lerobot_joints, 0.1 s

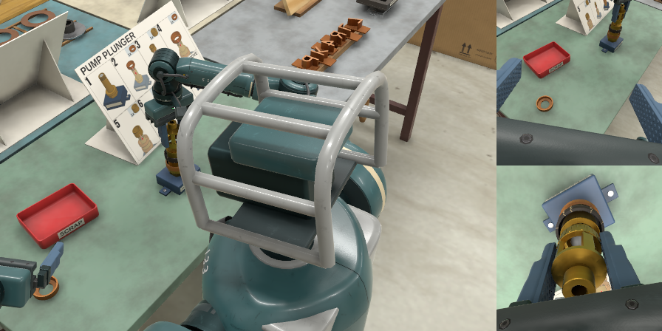R joints 78 50 -69 78 -99 100 -136, 533 -342 145, -1 2 -100, 30 95 1, 41. L joints 40 53 4 132 -81 79 -8, 389 181 374, 49 -77 -40, -87 -48 -15, 110. Torso joints 415. Base. Camera -194 427 1027, 40 -61 -69, -84 -54 -1
{"right_j1.pos": 78.5, "right_j2.pos": 50.4, "right_j3.pos": -69.3, "right_j4.pos": 78.4, "right_j5.pos": -98.7, "right_j6.pos": 100.0, "right_j7.pos": -136.5, "right_grip.pos": 38, "left_j1.pos": 39.9, "left_j2.pos": 53.0, "left_j3.pos": 4.4, "left_j4.pos": 131.6, "left_j5.pos": -81.3, "left_j6.pos": 78.9, "left_j7.pos": -8.0, "left_grip.pos": 100, "t1.pos": 414.9, "forward.pos": 0.0, "left.pos": 0.0, "turn_left.pos": 0.0}

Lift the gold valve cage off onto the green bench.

{"right_j1.pos": 78.8, "right_j2.pos": 50.4, "right_j3.pos": -69.3, "right_j4.pos": 78.5, "right_j5.pos": -98.5, "right_j6.pos": 100.4, "right_j7.pos": -137.6, "right_grip.pos": 29, "left_j1.pos": 39.8, "left_j2.pos": 53.1, "left_j3.pos": 4.5, "left_j4.pos": 131.6, "left_j5.pos": -81.3, "left_j6.pos": 78.9, "left_j7.pos": -8.0, "left_grip.pos": 100, "t1.pos": 415.0, "forward.pos": -0.2, "left.pos": -0.1, "turn_left.pos": 0.0}
